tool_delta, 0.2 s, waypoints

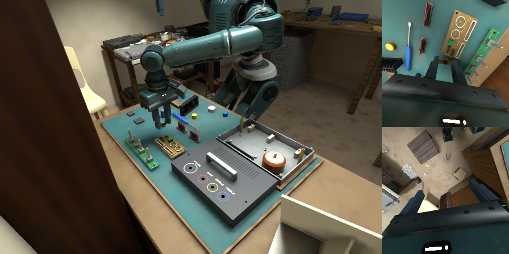R -167 170 1271, 0 100 0, 24 0 -97, 110. L -115 399 591, -1 100 0, -72 -1 -70, 31. Base. Camera 477, -4 58 81, 100 6 0

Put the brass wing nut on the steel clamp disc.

R500500500 L553481487500500505489 B500500500
